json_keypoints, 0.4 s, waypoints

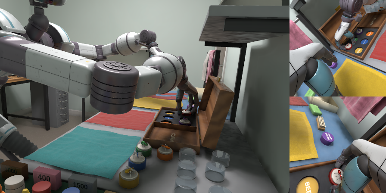R 826 147 817, 1 0 -100, 81 58 1, 50, tips 20 19 153, 30 89 154, 6 89 154. L 678 376 967, 0 0 -100, -77 64 0, 119, tips 22 14 152, 30 -130 154, 6 -130 154. Camera 648 -844 1096, -3 98 -22, 100 5 6
{"right": {"points": [825.3, 146.4, 937.2, 797.4, 126.2, 817.0, 854.4, 166.9, 817.4], "thumb": [20.2, 18.6, 153.0], "index": [30.4, 89.4, 154.4], "middle": [5.5, 88.9, 154.2]}, "left": {"points": [677.8, 375.3, 1086.7, 624.8, 420.2, 966.6, 731.5, 331.0, 966.7], "thumb": [21.6, 13.5, 151.9], "index": [29.9, -129.7, 153.6], "middle": [5.8, -130.2, 154.5]}}

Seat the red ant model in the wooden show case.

{"right": {"points": [825.3, 146.3, 938.3, 798.6, 127.1, 818.1, 853.2, 165.9, 818.4], "thumb": [20.7, 20.3, 154.1], "index": [30.4, 89.1, 154.3], "middle": [5.5, 88.8, 154.1]}, "left": {"points": [678.0, 375.3, 1086.6, 625.1, 420.1, 966.5, 731.7, 331.0, 966.6]}}
